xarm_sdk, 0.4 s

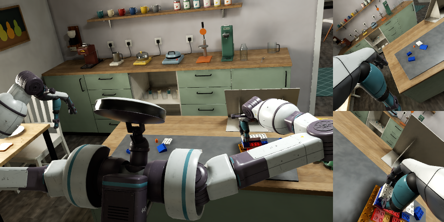R 757 -341 91, 0 -1 -100, 97 24 -1, 43, tips 21 26 153, 33 89 154, 9 89 154. L 361 459 395, 0 0 -100, -100 1 0, 119, tips 21 14 152, 30 -130 154, 6 -130 154. Base. Camera -707 -433 962, 85 31 -42, 28 -95 -13
right.set_servo_cartesian([756.5, -341.3, 91.2, -179.7, 0.5, 103.9])
right.set_gripper_position(306)
right.move_thumb(20.9, 26.1, 153.0)
right.move_index(33.2, 89.3, 154.3)
right.move_middle(8.9, 89.2, 154.2)
left.set_servo_cartesian([361.3, 458.9, 394.8, -179.8, -0.1, -90.4])
left.set_gripper_position(850)
left.move_thumb(21.4, 13.5, 151.9)
left.move_index(29.9, -129.6, 153.6)
left.move_middle(5.8, -130.1, 154.5)
base.move(0.0, 0.0, 0.0)

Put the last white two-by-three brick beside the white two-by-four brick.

right.set_servo_cartesian([757.0, -340.8, 86.1, -179.8, 0.5, 103.9])
right.set_gripper_position(200)
right.move_thumb(22.2, 38.7, 150.9)
right.move_index(32.6, 82.8, 153.2)
right.move_middle(8.7, 82.5, 152.3)
left.set_servo_cartesian([361.3, 458.8, 394.8, -179.8, -0.1, -90.5])
base.move(0.0, 0.1, 0.0)
